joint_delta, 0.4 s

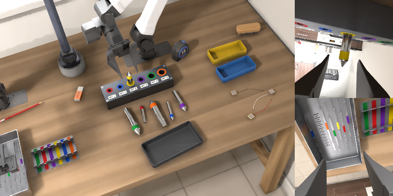R joints 0 22 77 79 89 1, 396 -296 122, 3 2 -100, 2 100 2, 75. L joints 85 -31 145 66 156 90, 207 181 101, 91 8 -41, -8 100 1, 57. Camera 1104 14 1154, -58 14 -80, 35 93 -9

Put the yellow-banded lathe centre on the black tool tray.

L501515520467500502500
